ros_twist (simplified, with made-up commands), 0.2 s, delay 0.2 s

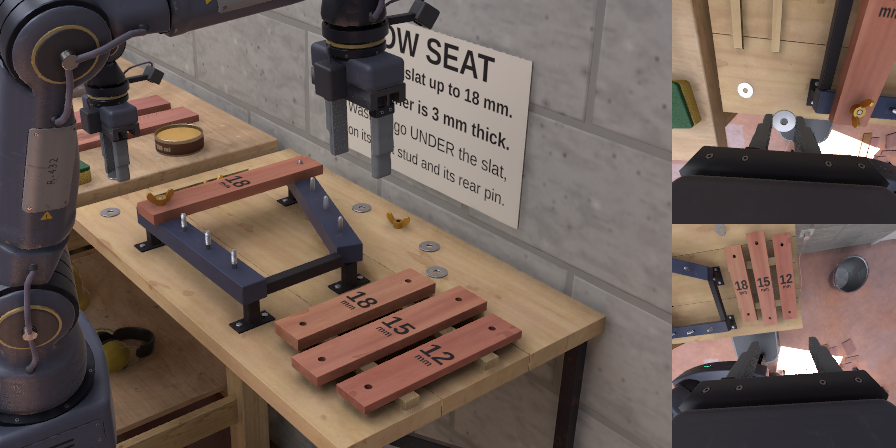R 414 -344 333, 5 0 -100, 1 -100 0, 70. L 348 252 118, 0 0 -100, 5 -100 0, 33. Base. Camera -152 -1135 735, 50 74 -45, 83 -56 -1

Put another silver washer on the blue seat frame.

right_twist: {linear: {x: 0.170, y: 0.133, z: -0.093}, angular: {x: 0.02, y: -0.13, z: -0.01}}
right_gripper: {position: 0.048}
left_twist: {linear: {x: 0.032, y: -0.198, z: 0.013}, angular: {x: 0.00, y: 0.00, z: 0.00}}
left_gripper: {position: 0.030}
cmd_vel: {linear: {x: 0.000, y: 0.000}, angular: {z: 0.00}}
